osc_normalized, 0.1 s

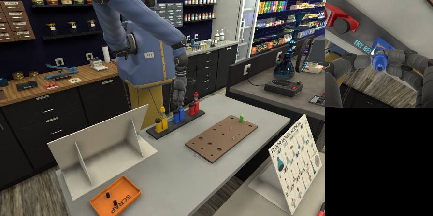R 541 -27 135, 0 -1 -100, 70 -72 0, 27, tips 0 -25 159, 15 24 160, -15 24 160. Base. Camera 1379 -538 640, -80 37 -48, 44 89 -5

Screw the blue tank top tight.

[0.005, -0.001, -0.005, 0.002, 0.000, 0.262, 0.65, 0.000, 0.000, 0.000, 0.000, 0.000, 0.000, 0.000, 0.000, 0.000, 0.000, 0.000, 0.000]
